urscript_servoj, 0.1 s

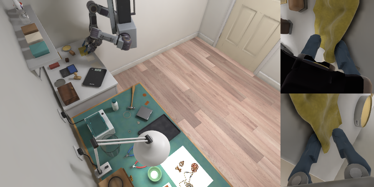R joints 131 -9 9 129 11 49 -81, 429 -171 84, 78 5 -62, 61 11 78, 17. L joints 109 -21 57 98 68 37 -55, 412 -60 86, 79 -12 -60, -61 -10 -79, 20. Torso joints 486. Base. Camera 214 1382 1182, -15 -57 -81, -97 26 -1
servoj([2.2851, -0.1514, 0.1550, 2.2470, 0.1970, 0.8571, -1.4093]) # right
rq_move(197) # right
servoj([1.9106, -0.3614, 0.9949, 1.7125, 1.1827, 0.6483, -0.9546]) # left
rq_move(183) # left
set_torso([0.486])
set_base([0.000, 0.000, 0.0000])

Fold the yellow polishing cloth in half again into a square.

servoj([2.3276, -0.1487, 0.1713, 2.3257, 0.2204, 0.8870, -1.3700]) # right
rq_move(150) # right
servoj([1.9111, -0.3687, 1.0543, 1.7625, 1.2805, 0.6468, -0.8855]) # left
rq_move(152) # left
set_base([0.000, 0.000, -0.0001])
